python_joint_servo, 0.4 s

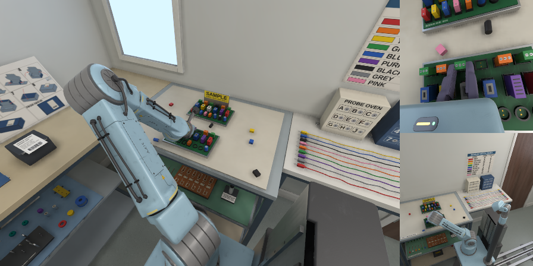R joints 14 44 -50 130 15 -27 -135, 302 -455 49, 2 -79 -61, -100 -3 0, 19. Torso joints 482. Base. Head -63 43. Camera -22 111 625, 33 -65 -68, -89 -45 0
arm.servo_j([0.242, 0.766, -0.864, 2.269, 0.257, -0.466, -2.355])
arm.gripper.move(0.019)
torso.move(0.482)
base.move(0.000, 0.000, 0.000)
head.move(-1.099, 0.751)

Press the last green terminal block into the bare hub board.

arm.servo_j([0.258, 0.794, -0.843, 2.267, 0.272, -0.493, -2.338])
arm.gripper.move(0.000)
